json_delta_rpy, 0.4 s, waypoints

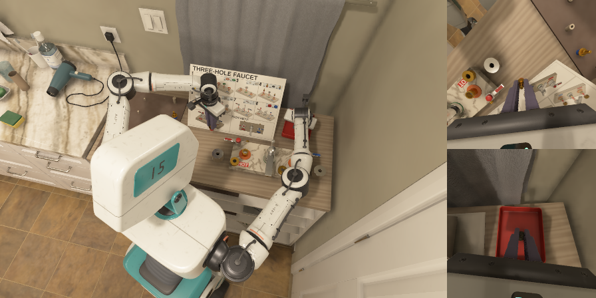R 772 -138 46, 52 7 -85, 14 -99 0, 13. L 496 172 113, 0 1 -100, 20 98 1, 14. Base. Camera -54 -275 1115, 41 29 -86, 56 -83 -1

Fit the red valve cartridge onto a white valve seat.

{"right": {"position": {"x": -0.1, "y": -0.1, "z": -0.2}, "grip": 0.00}, "left": {"position": {"x": -4.4, "y": -142.4, "z": 0.9}, "rotation": {"roll": -0.3, "pitch": -0.1, "yaw": -0.1}, "grip": 0.00}}
